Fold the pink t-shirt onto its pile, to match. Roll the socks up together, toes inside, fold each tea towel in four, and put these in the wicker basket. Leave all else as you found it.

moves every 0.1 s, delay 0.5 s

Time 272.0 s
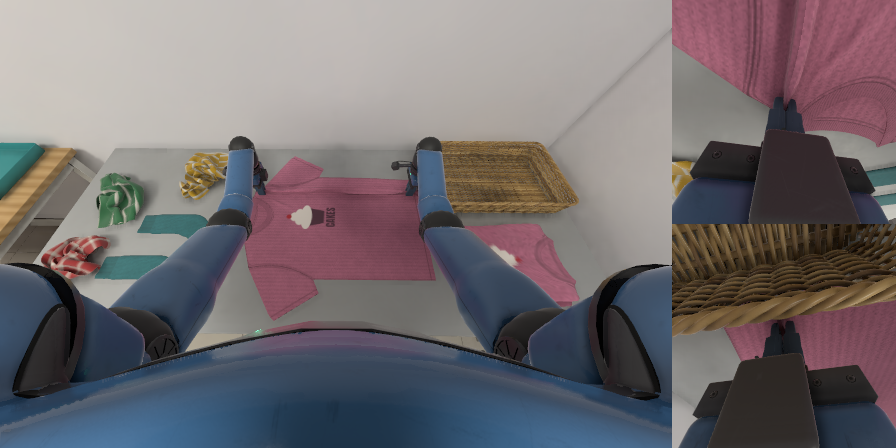C560 R575687395500600500499500400006e563620316 L423687396501600500500500400004e434619317 E500560

R500480500e500481500 L500480500e500481500
R500482500e500480500 L500481500e500481499
R500481500e500480500 L500481500e500481499
R500480499e500481500 L500480500e500481499
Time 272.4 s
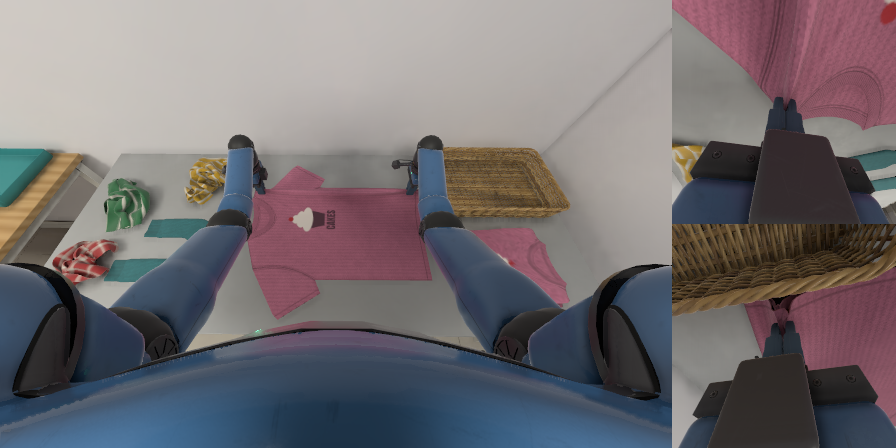C560 R575685395500600500499500400006e563621316 L423685396501600500500500400004e434620317 E500560

R500480499e500481500 L499480500e500481499
R500481500e500480500 L499481499e500481499
R500481500e500480500 L500481499e500481499
R500480500e500480500 L500481500e501481499
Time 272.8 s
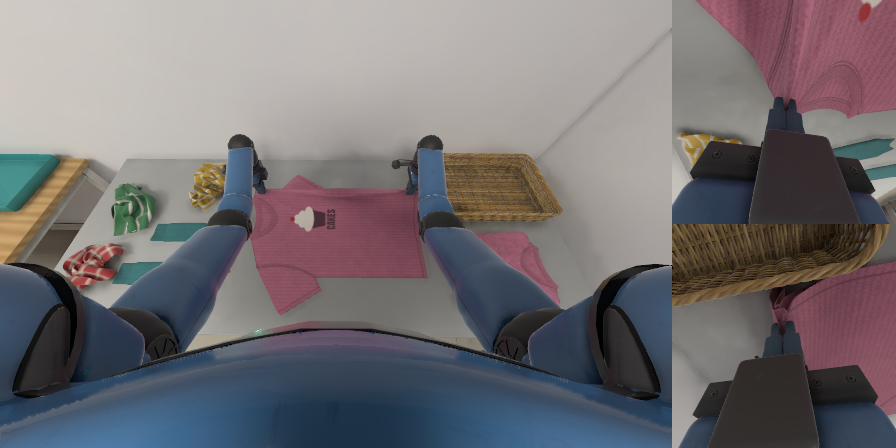C560 R575685395500600500499500400006e563621316 L423685396501600500500500400004e434620317 E500560

R500480500e500481500 L500481500e501481500
R500482500e500481500 L500482500e500481500
R500487499e500480500 L500487500e500481500
R501494499e500488500 L500493500e500488500
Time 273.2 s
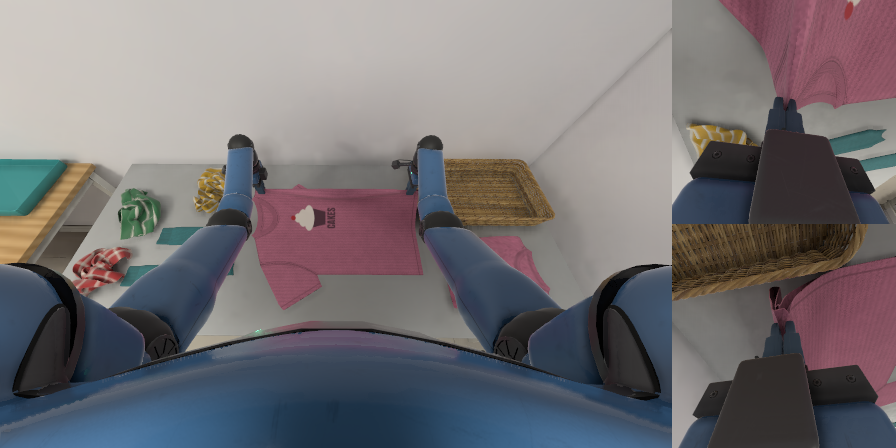C560 R575685395500600500499500400006e563621316 L423685396501600500500500400004e434620317 E500560

Re500496500 Le500497499
hold
hold
hold
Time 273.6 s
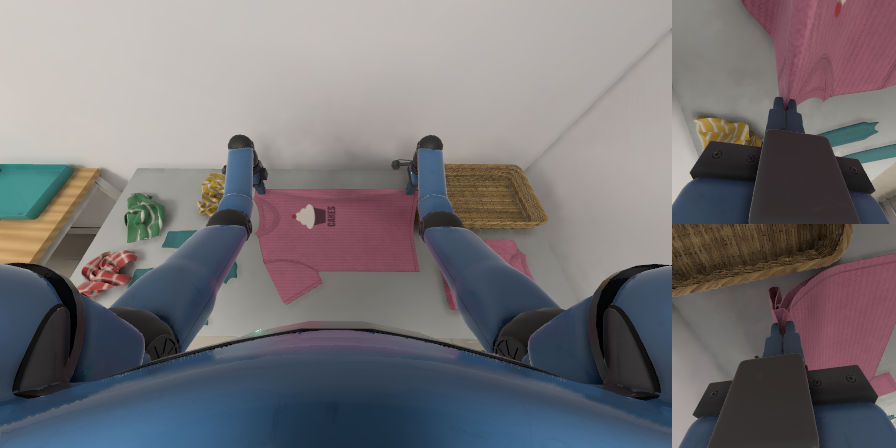C560 R574686395500600500499500400006e563620316 L423686396501600500500500400004e434619318 E500560

hold
hold
hold
R500498500 L500499500501500501500
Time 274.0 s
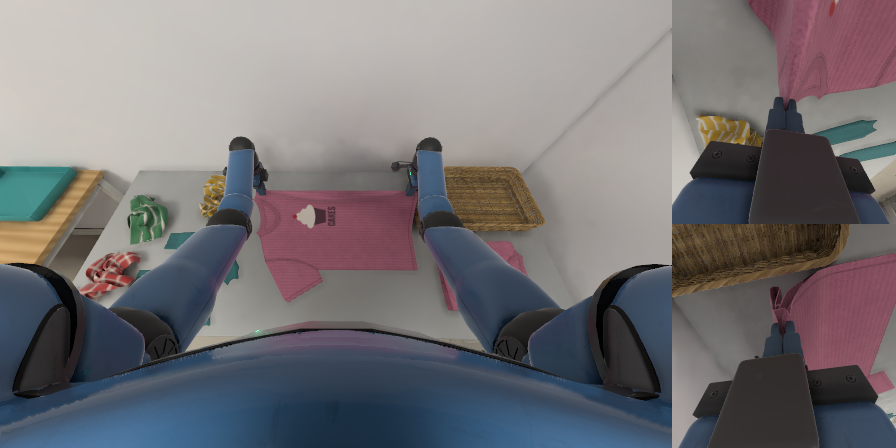C560 R575687395500600500499500400006e563621316 L423687396501600500500500400004e434620317 E500560

R500494500502500500500 L499495500502500501500
R499488500505500500500 L499489500504501500500
R499480500507500500500 L499479500508501500500
R499473500510500500500 L499472499510500500500
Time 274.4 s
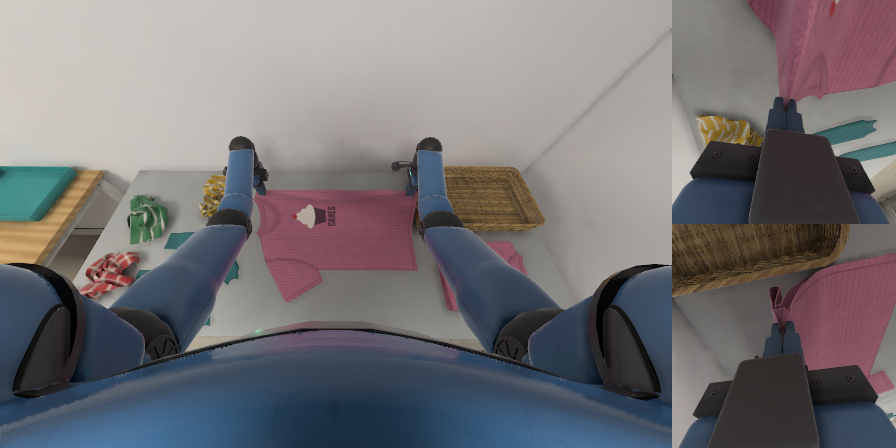C560 R575687395500600500499500400006e563621316 L423687396501600500500500400004e434620318 E500560

R499466500513500500500 L498466500513500500500
R499461500515500500500 L498461501515500500500
R499458502516500500500 L498459502516500500500
R498458503516500500500 L498458503516500500500
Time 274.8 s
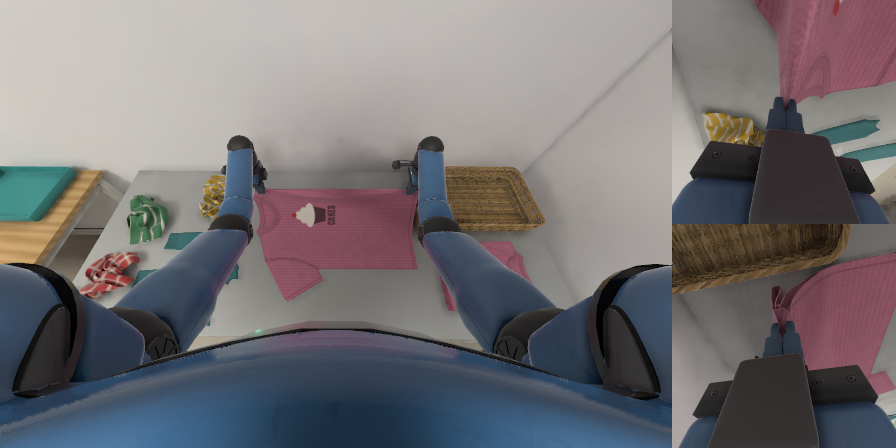C560 R574682395500600507499507400006e562625312 L423682396500600507499507400004e435625313 E500560

R498458504515500500500 L497458503516500500500
R498458504515500500500 L497458504515500500500
R498458505516500500490 L497458505515500500500
R498458505515500500500 L498458505515500500500
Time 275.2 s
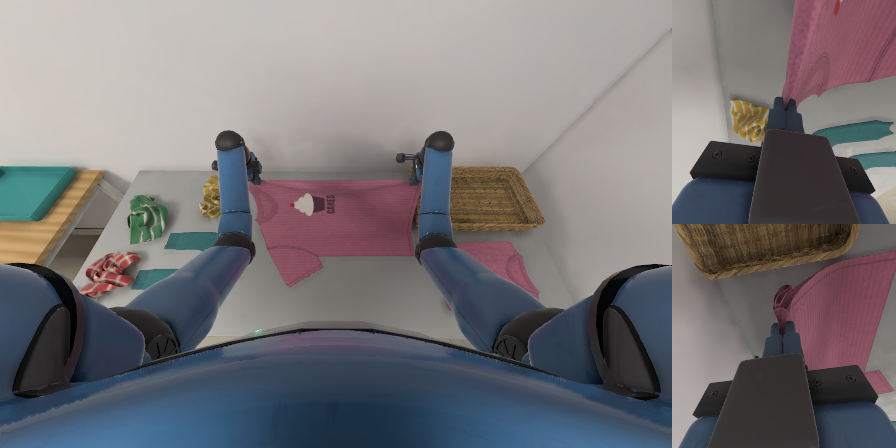C560 R574666396500596528499528404006e562633304 L422666397500596529499529404004e435633305 E500560

R497457507514500499500 L498458507515500500500
R497457509514500499500 L497457509514500500500
R497458512514500500500 L496457512514500500500
R497459514514500500500 L497459514514500500500
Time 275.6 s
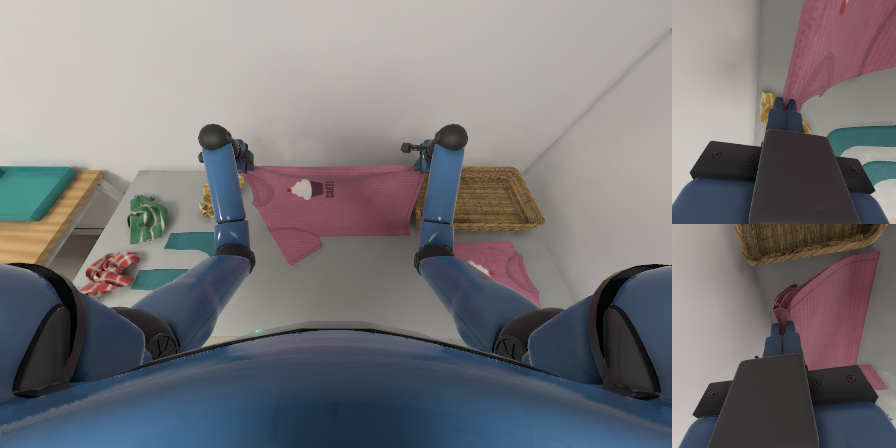C560 R573647398500586550499550414006e561636300 L421647399500587550499550413004e434636301 E500560

R498459516514500500500 L497459516514500500500
R498459517515500500500 L498459517514500500500
R498461519515500500500 L498461519515500500500
R499464522515500500500 L498464522515500500500
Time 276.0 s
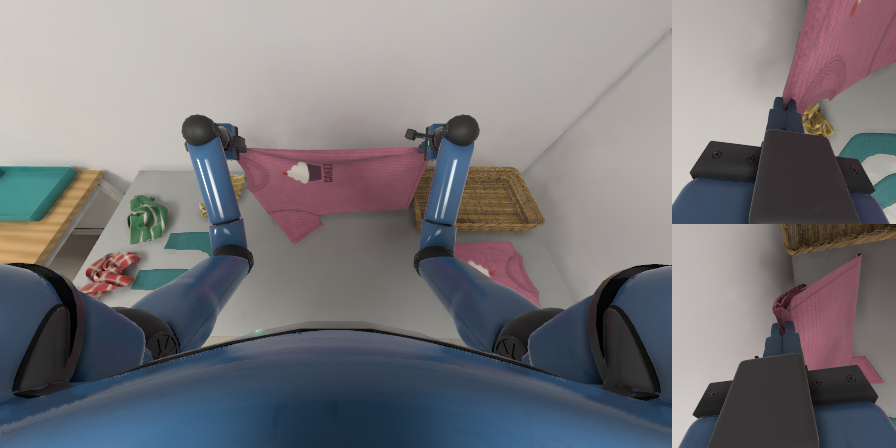C560 R572629402501574567500567426006e561635301 L420629403500574567499567426004e433635302 E500560

R499468528513500500500 L498469528513500500500
R499473532511500500500 L499473533511500500500
R499478536510500500500 L500477536510500500500
R500482537509500500500 L500481537509500500500
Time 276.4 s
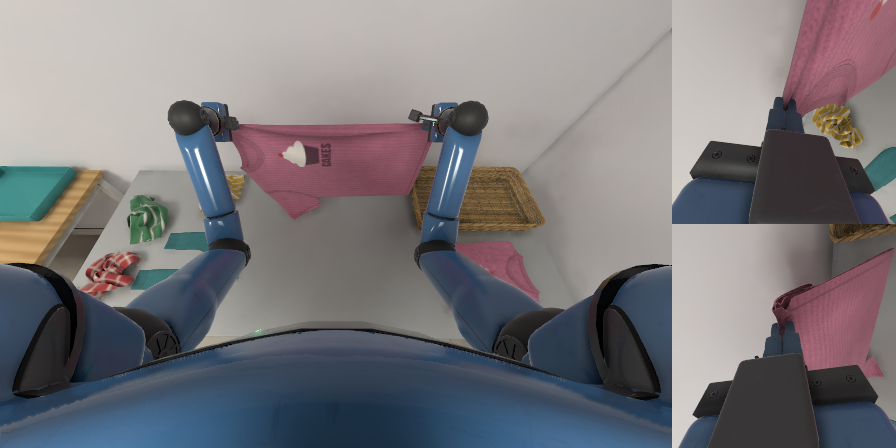C560 R570609411501556583500583444005e561632305 L419609412500556583499583444004e431632306 E500560

R500486533508500500500 L500486533507499500500
R500490528506500500500 L500490527506499500500
R500493520504500500500 L499493519505500500500
R500495512503500500500 L499495512503500500500
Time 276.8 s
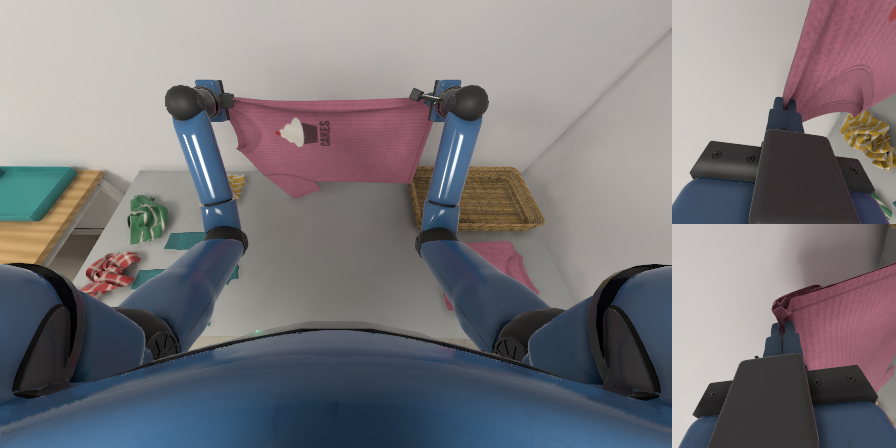C560 R570599423501544590500590456005e561626311 L419599425501543590499590457004e431625312 E500560

R499497505 L500498506
hold
hold
R501500499
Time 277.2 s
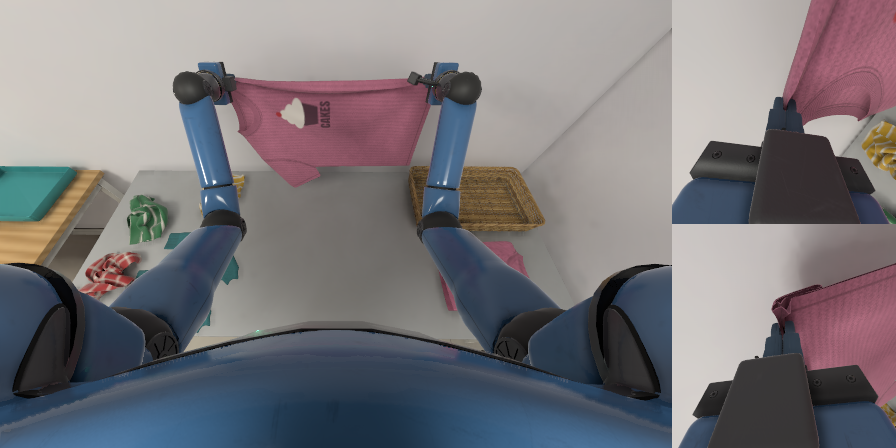C560 R570594436501536593500593464005e561620316 L419594437501535594499594465004e431619317 E500560

hold
hold
hold
R501499499
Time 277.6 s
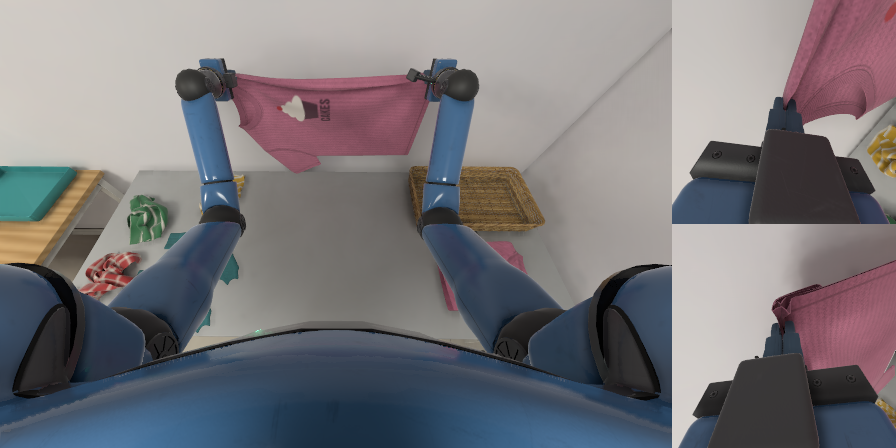C560 R570594437501534594500594466005e561619317 L419594439500534594499594466004e431618318 E500560

hold
hold
hold
hold
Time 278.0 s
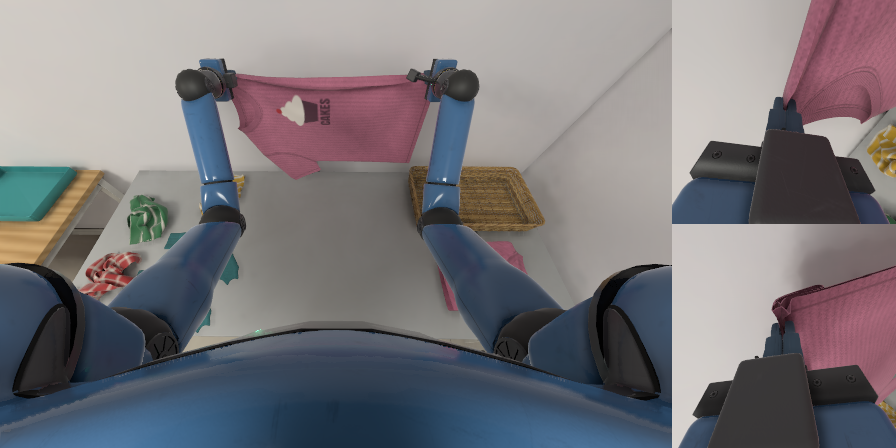C560 R570594437501535594500594465005e561620317 L419594439500534594499594466004e431618318 E500560

hold
hold
hold
hold
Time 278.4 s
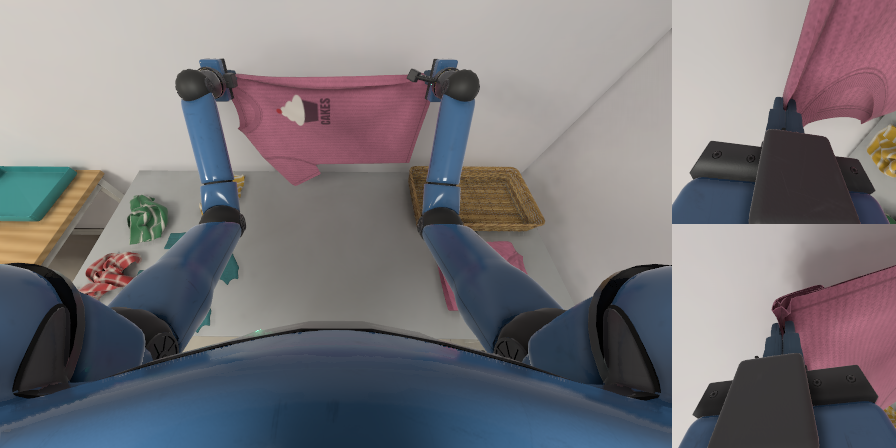C560 R570594437501535594500594465005e562620317 L419594439500534594499594466004e431618318 E500560

hold
hold
hold
hold
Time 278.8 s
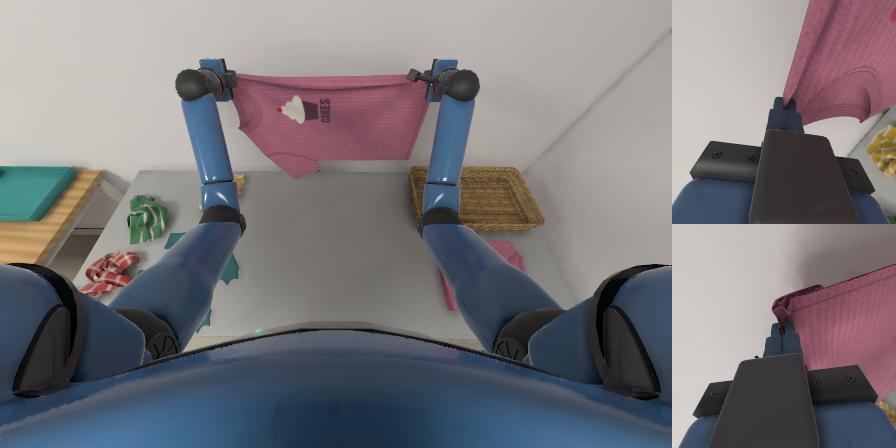C560 R570594437501535594500594465005e562620317 L419594439500534594499594466004e431618318 E500560

hold
hold
hold
hold
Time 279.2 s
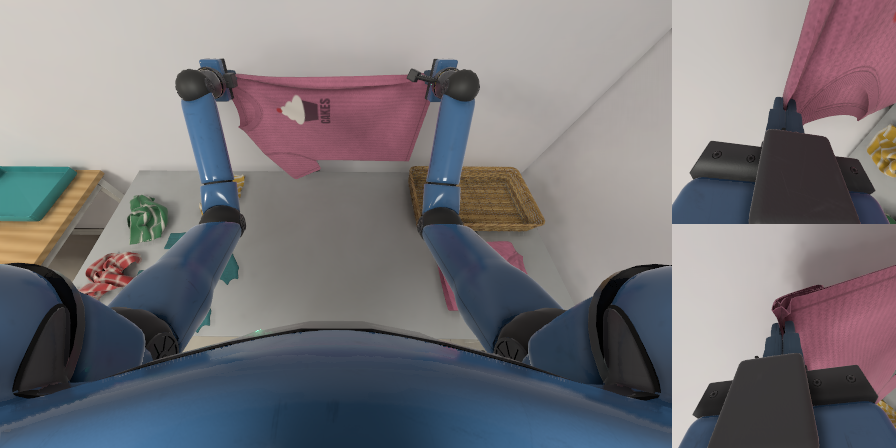C560 R570594437501535594500594465005e562619317 L419594439500534594499594466004e431618318 E500560

hold
hold
hold
hold
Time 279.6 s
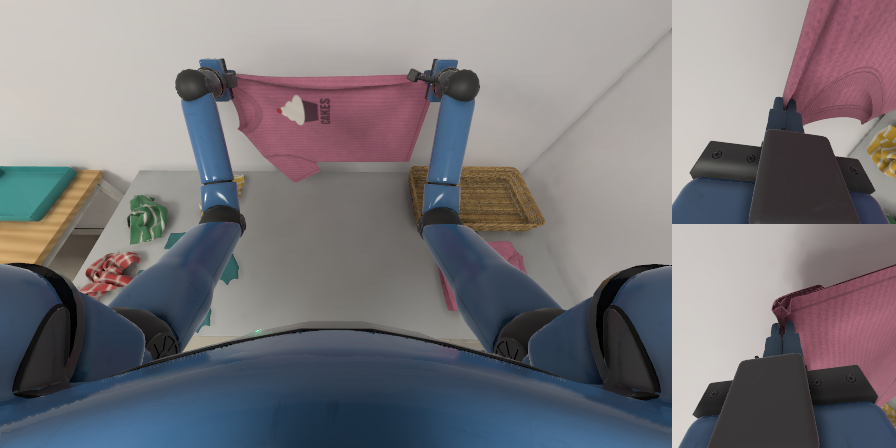C560 R570594437501535594500594465005e562620317 L419594439500534594499594466004e431618318 E500560

hold
hold
R500503496 L499503496
R500507492499501500500 L499507492499500500500
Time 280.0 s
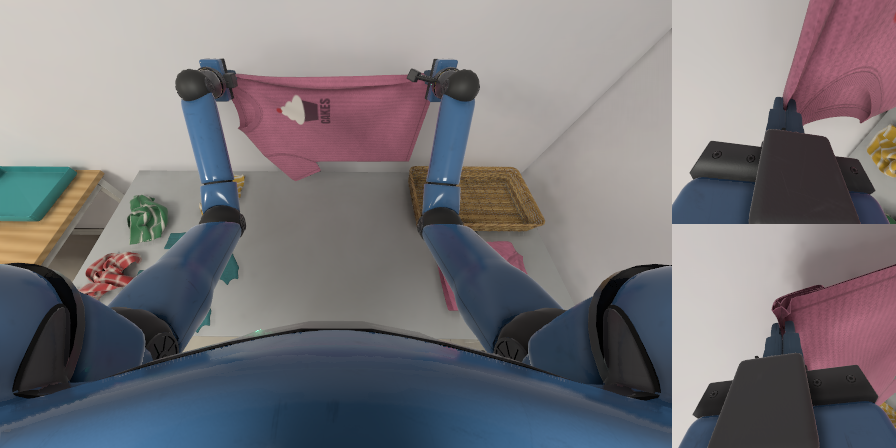C560 R570594437501535594500594465005e562620317 L419594439500534594499594466004e431618318 E500560

R500513487497501500500 L500513487497500500500
R500517483496500500500 L500517482496500500500
R500523478495500500500 L499522478495500500500
R500525475494500500500 L499526475494500500500
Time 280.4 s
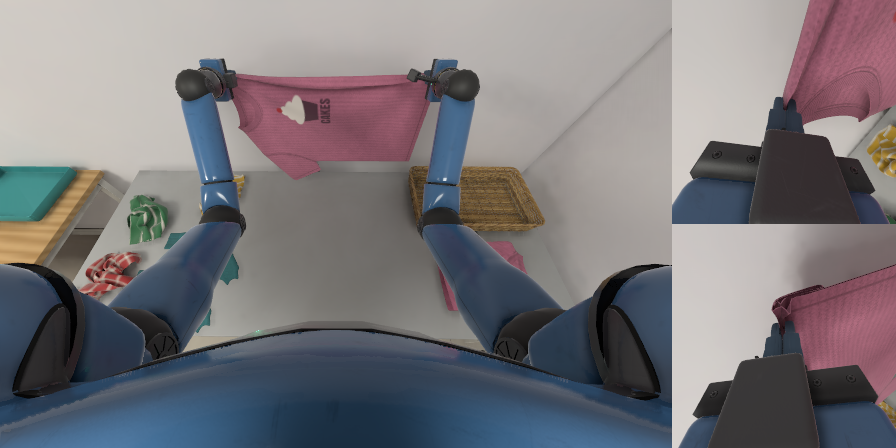C560 R570595436501535594500594465005e561620317 L418595438500535594499594465004e431619318 E500560

R500527473493500500500 L500528472493500500500
R501528472493500500500 L500528472493500500500
R501527472493500500500 L500527472493500500500
R500526472493500500500 L500526472493500500500
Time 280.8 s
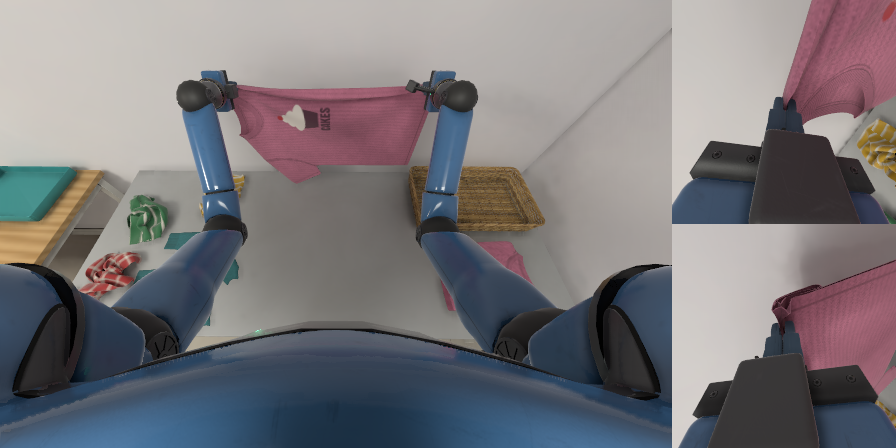C560 R570604428501541591499591459005e561626312 L418604430501541591499591459004e431624313 E500560

R500526472493500500500 L500526472493500500500
R501526472493500500500 L500526472493500500500
R501526472493500500500 L501525472493500500500
R501526472493500500500 L501525472493500500500
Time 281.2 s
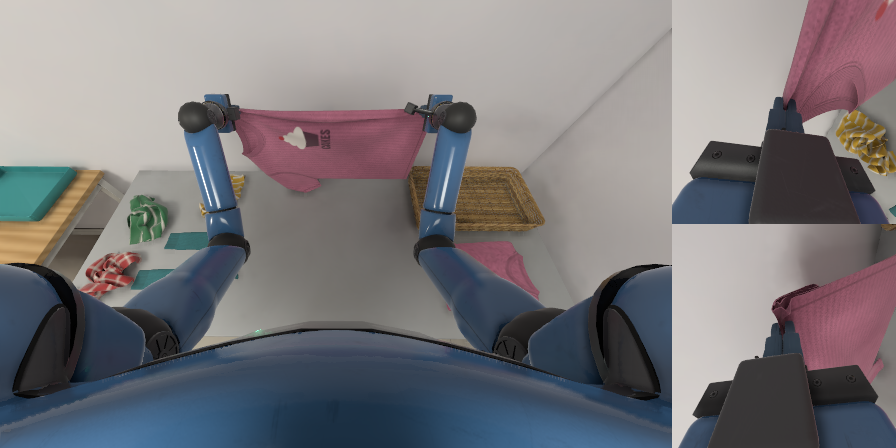C560 R570615418501549587499587451005e561633303 L418615419500549587499587451004e432632305 E500560

R501526471493500500500 L500526471492500500500
R500527471493500500500 L500527471492500500500
R500527472492500500500 L500527471493500500500
R500526472492500500500 L500526472493500500500
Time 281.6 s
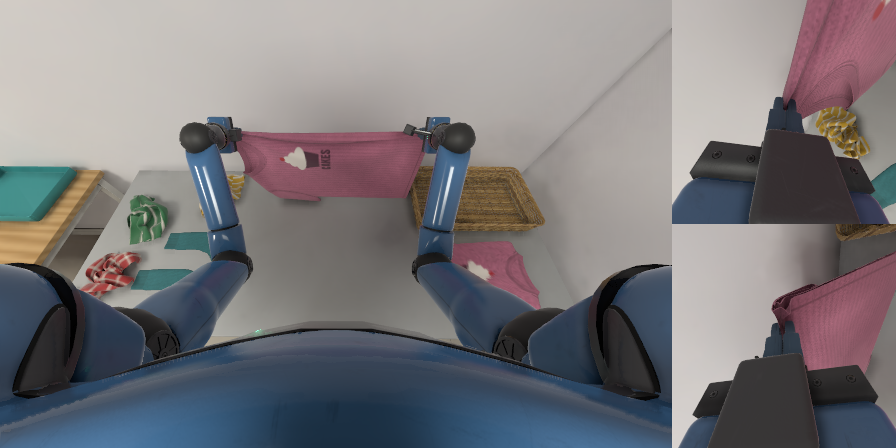C560 R570626406501558581499581442005e560640294 L419626407500558582499582442004e433639296 E500560

R501526472493500500500 L500526472492500500500
R501527472493500500500 L500526472492500500500
R500527472492500500500 L500526472493500500500
R500526472492500500500 L500526472493500500500
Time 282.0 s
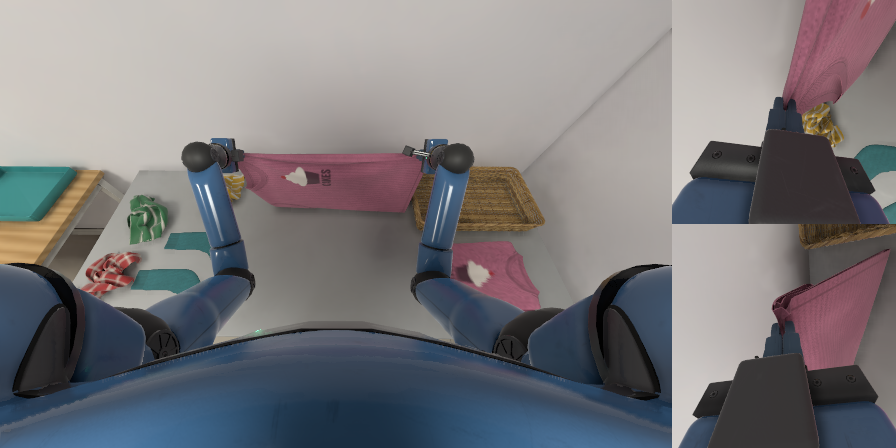C560 R570638393501567575499575433005e559645285 L419638394500567575499575433004e435644286 E500560

R501526472493500500500 L500527472492500500500
R501526472493500500500 L500527472492500500500
R500527472492500500500 L501527472493500500500
R500527471492501500500 L501527472493500500500
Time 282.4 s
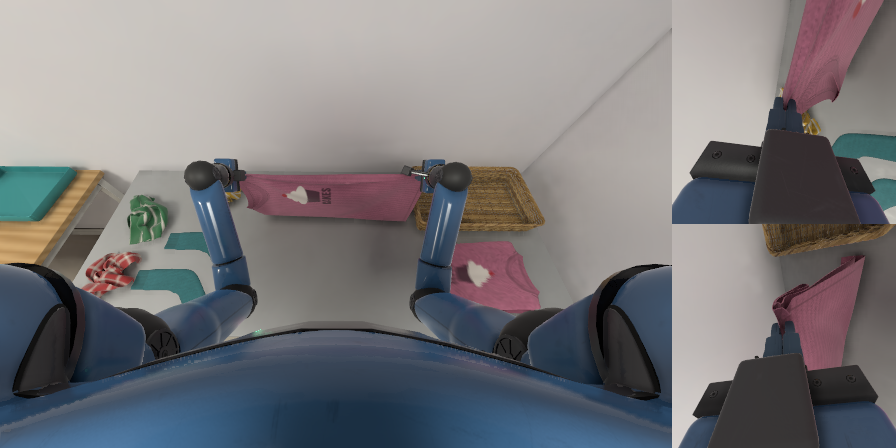C560 R570650381501574567499567426005e558649275 L419650382500574567499567426004e436648277 E500560

R501527471493501500500 L500527472492500500500
R501526472493500500500 L500526472492500500500
R500526473492500500500 L500526472493500500500
R500527473493500500500 L500527473493500500500
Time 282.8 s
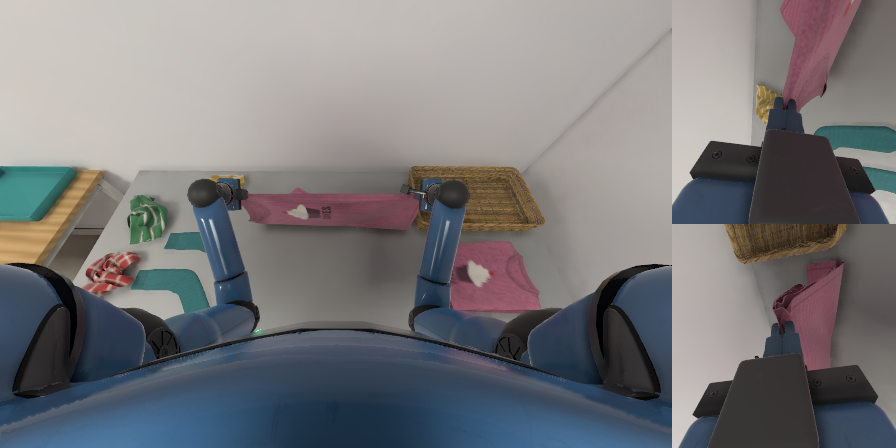C560 R570664367501582557499557418005e556652265 L419664368501582557499557418004e439651267 E500560

R501527473493500500500 L500527473493500500500
R501527473493500500500 L500527473493500500500
R500527472493500500500 L500527472493500500500
R500527472493500500500 L500527472493500500500
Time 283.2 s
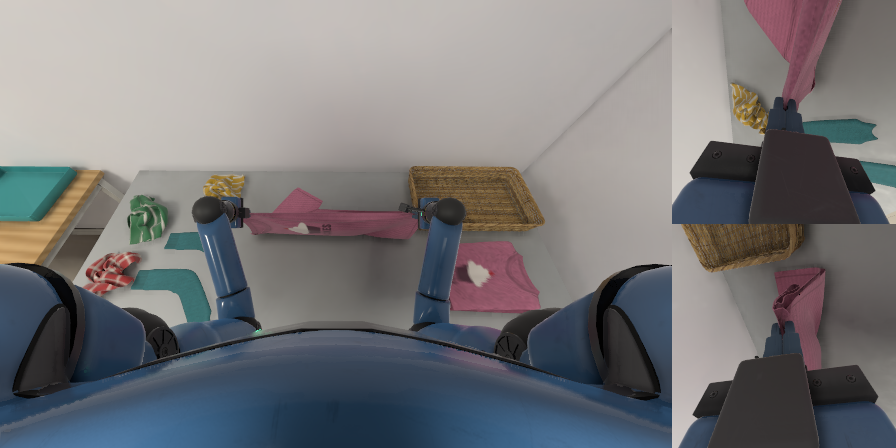C560 R571674356501587549499549413005e554653255 L419674358501587549499549413004e441653258 E500560

R500527472493500500500 L500527473493500501500
R501527473493500499500 L501527473493500501500
R501527473493500499500 L501527472493500500500
R501526473493500500500 L500526472493499500500
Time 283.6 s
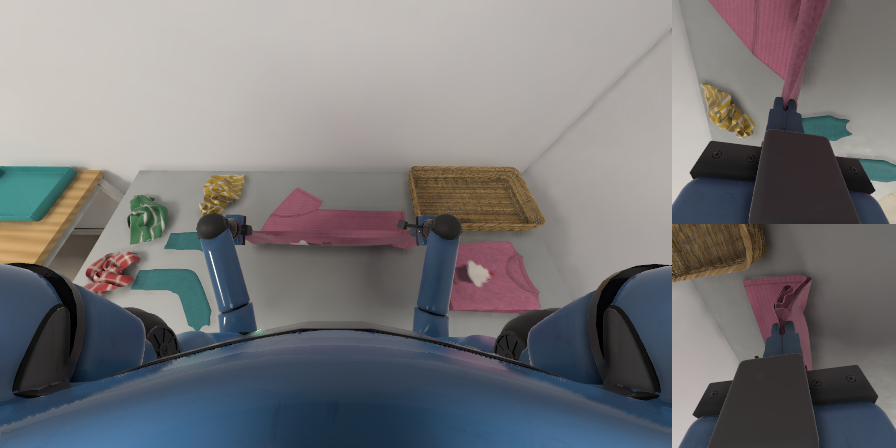C560 R571686344500592540499540408005e552653246 L419686346501592540499540408004e444653249 E500560

R500526472493500500500 L500526473493499500500
R500526472494500500500 L501526473494500500500
R501526472495500500500 L501526472495500500500
R501525471495500500500 L500525471495500500500
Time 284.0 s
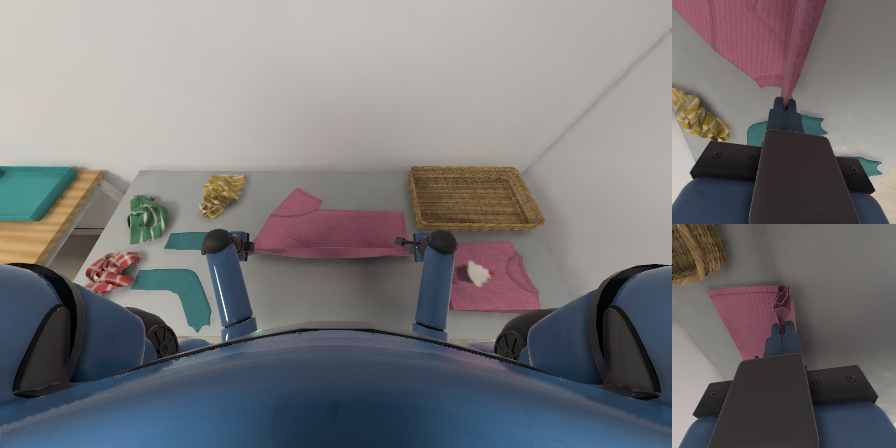C560 R571698332501595530499530405005e550653238 L419698333500595530499530405004e447653242 E500560

R500525471494500500500 L500525470494500500500
R500524472495500500500 L500524472495500501500
R501522475496500500500 L501522475496500501500
R501518480496500500500 L501517480496500500500
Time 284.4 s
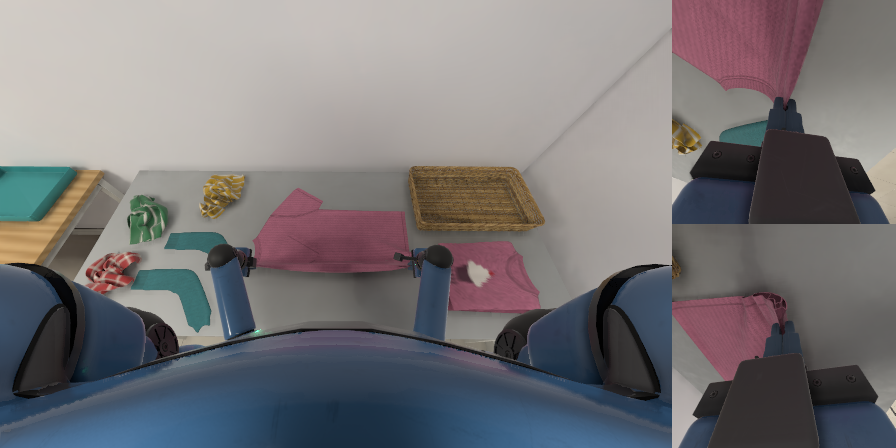C560 R571710320501598521499521402005e547652231 L419710321500598522499522402004e450652235 E500560

R500513485 L500512486
R500508490498500499500 L500507492498500500500
R500504494 L500503496
hold
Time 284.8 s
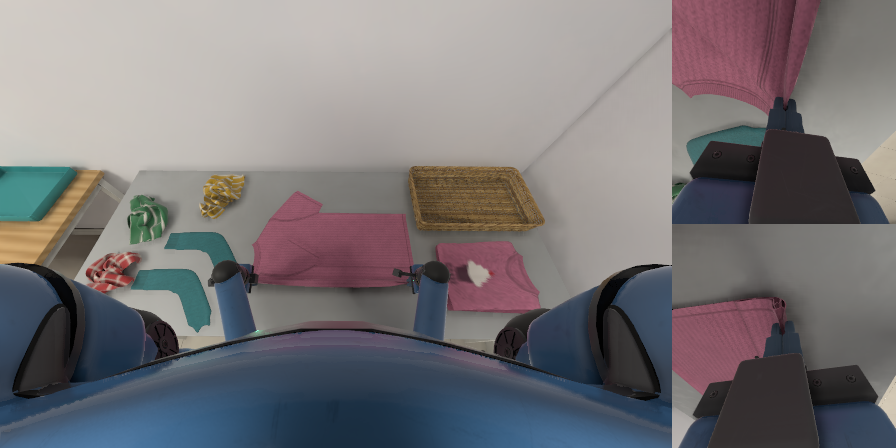C560 R571722307500599514499514401005e544650225 L419722308500599514499514401004e453651229 E500560

hold
hold
hold
hold
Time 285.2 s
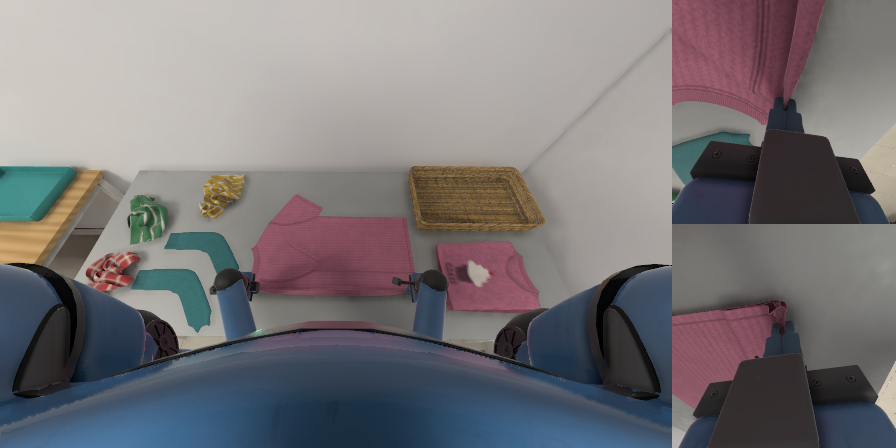C560 R571725303501599511499511401005e543650223 L419724305500599511499511401004e454651228 E500560

R500499498498500501539 L500500496498500500540
R500499495496500501500 L500500493496500500500
R500499494495500500500 L500499492495500500500
R500499493494500500500 L500499493495500500500
R500498493494500500500 L500499493495500500500
R500498494495500500500 L500499493495500500500
L500499496
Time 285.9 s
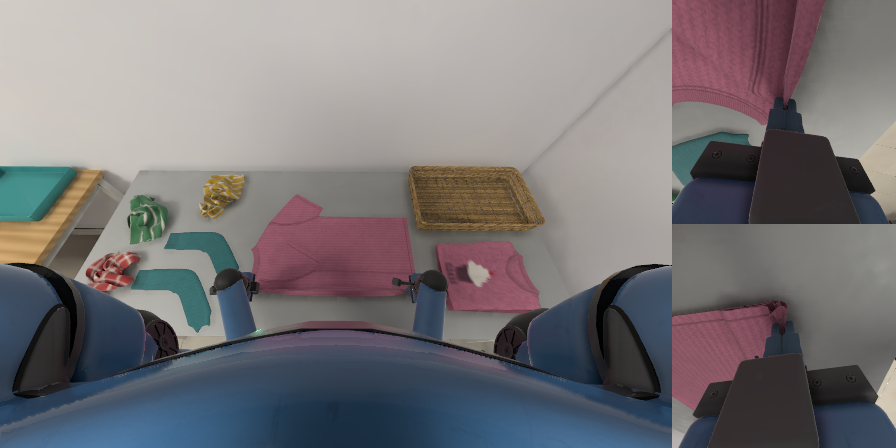C560 R571724303500600509499509400005e544650224 L419724304500600509499509400004e454651228 E500560

R500500499
L500500500499500500500
hold
hold
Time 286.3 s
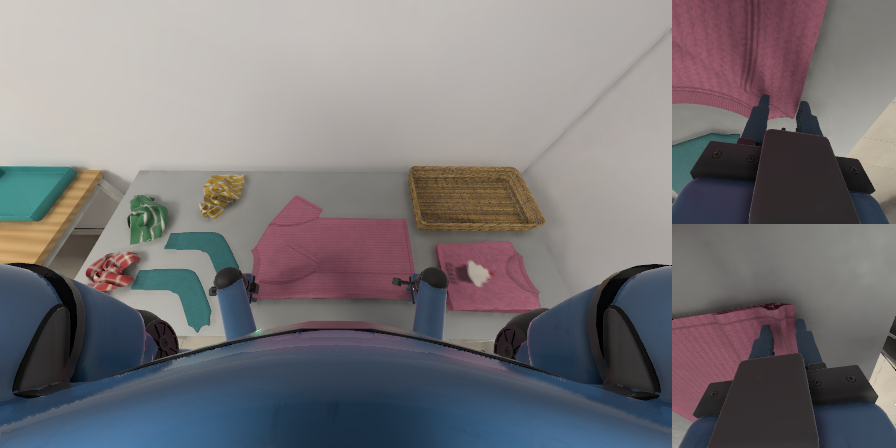C560 R571724299500600501499501400044e544650225 L419724301500600502499502400044e454651229 E500560

hold
hold
R500494500 L500494500
R500487500 L500487500
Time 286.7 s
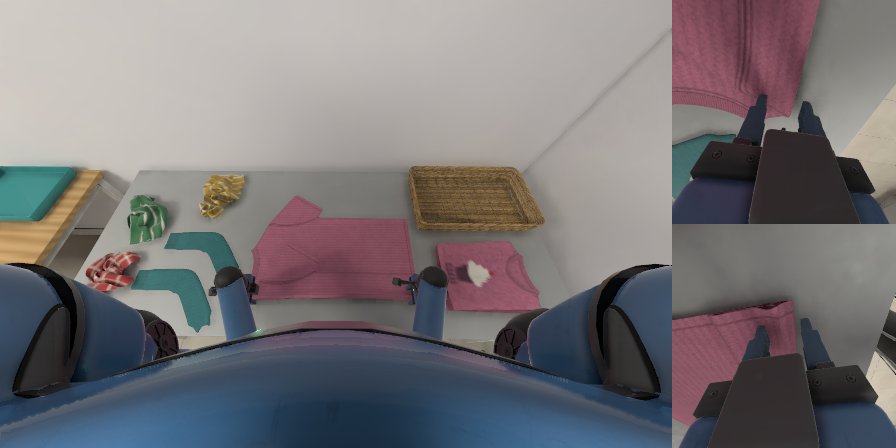C560 R571724299500600500499500400044e544650225 L419724300500600500499500400044e453651229 E500560

R501479500 L500479500
R501472502 L500472502501501500500
R501466506 L501466507
R501462512 L502462513
R502464521 L502464522
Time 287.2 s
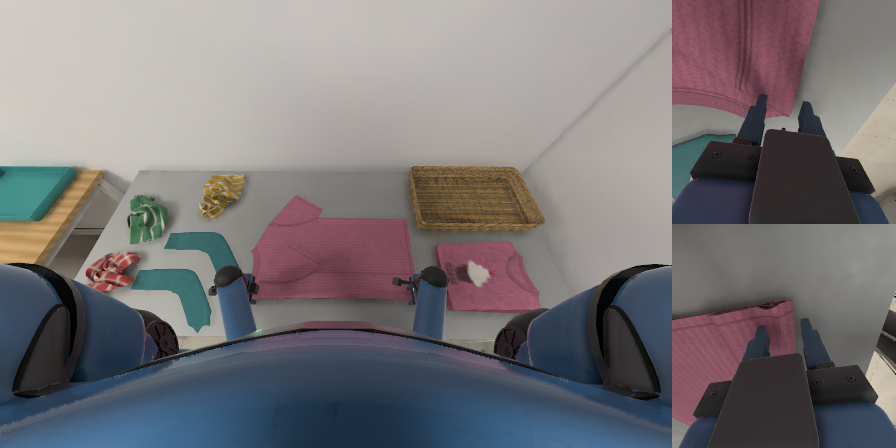C560 R571722299500600500499500400044e544650225 L419722300500600500499500400044e454651229 E500560

R503468529 L503468529
R504473535 L504473535
R504478537 L504478537
R504483534 L504483534
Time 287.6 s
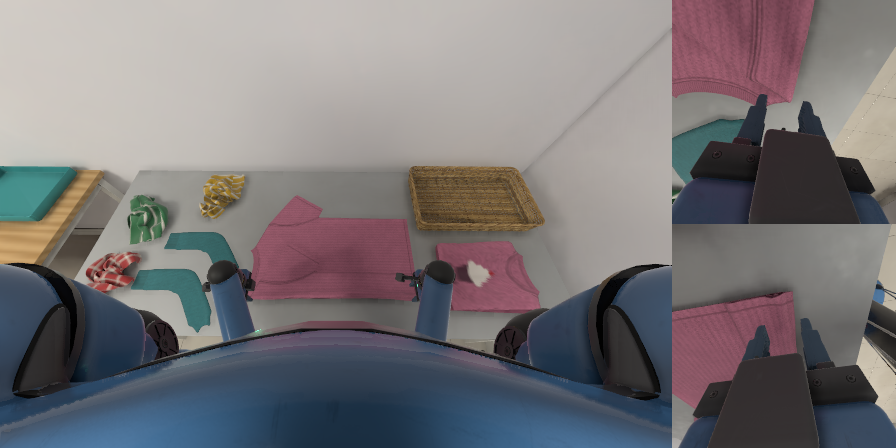C560 R571709301500600500499500400044e545651227 L420709302500600501498501400044e453651230 E500560

R503487529 L504487528
R503492521 L503492521
R502495513 L501495514
R501497506 L500497507
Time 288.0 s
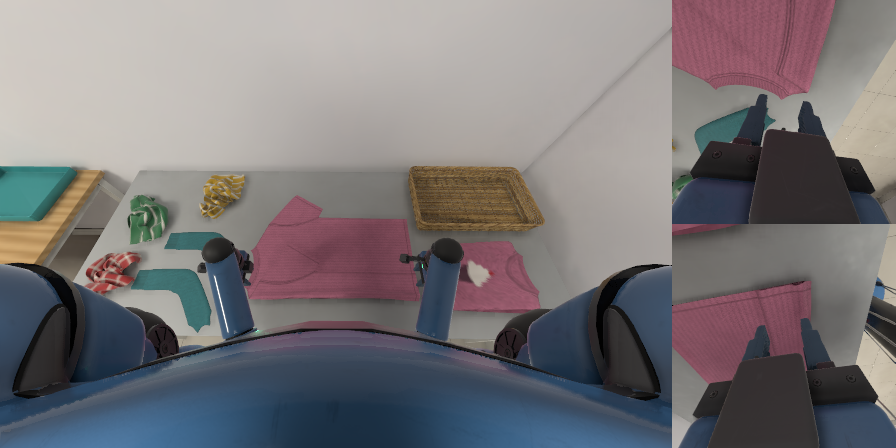C560 R573695314500600500499500400044e551653241 L421695315500600501498501400044e446653243 E500560

hold
R500500500
hold
hold
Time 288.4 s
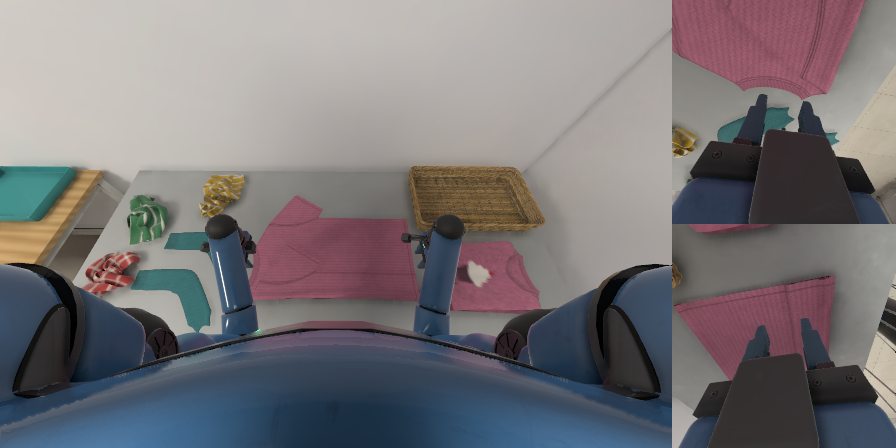C560 R574691325500600500499500400044e554653251 L423691327500600500498500400044e443653253 E500560

hold
R500499503500500500490 L503499504500501500490
R500497507 L505497510500502500500
R500495512 L508495518500503501500
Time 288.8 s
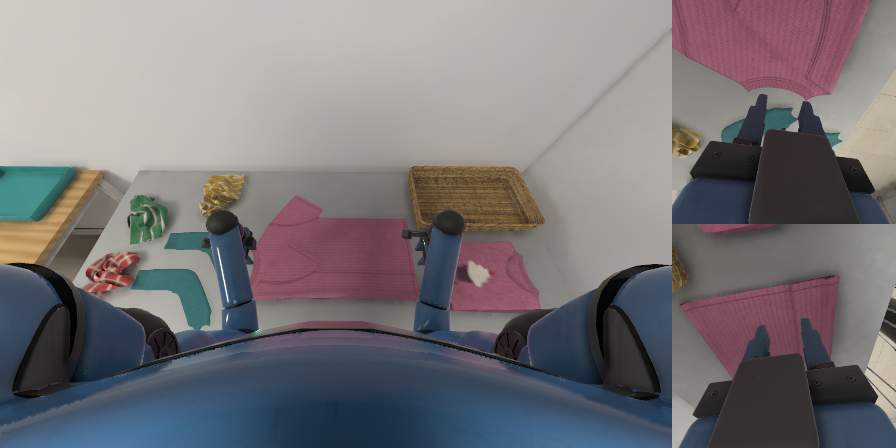C560 R574690326500600500499500400044e554653252 L423690328500600501498501400044e443653253 E500560

R500494517 L512494524500505501500
R500492522 L515492530500506501500
R499491525 L517491535500507501500
R499491526 L518491537500507501500
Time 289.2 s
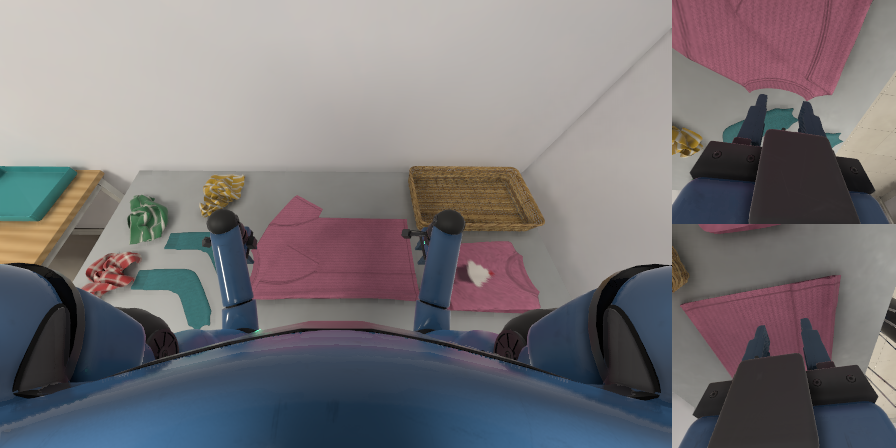C560 R574690329500600500499500400044e554653254 L424690331500600501496501400044e443653255 E500560

R500491525 L519490537501507500500
R500490525 L519490537501508500500
R500490525 L518490537501508501500
R500491525 L518490536501507501500
